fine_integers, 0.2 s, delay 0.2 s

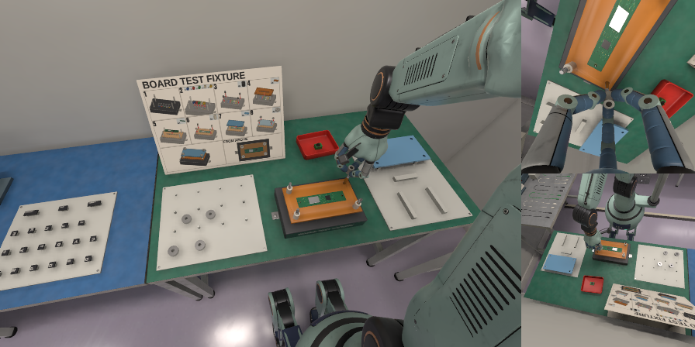R 356 -108 139, -1 1 -100, 100 0 -1, 10, tips 0 -12 146, 12 7 145, -11 6 145. Base. Head -10 56. Camera 50 197 643, 55 -10 -83, -17 -98 0
35633,-10764,13931,-22166,-22092,-17,966,0,-1216,14550,1221,672,14543,-1073,620,14519,0,0,0,-1746,9760

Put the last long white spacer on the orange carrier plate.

35647,-11235,13537,-22235,-22155,113,0,0,-155,14062,-272,-159,13688,390,-29,13634,-4,4,-1,-1745,9756
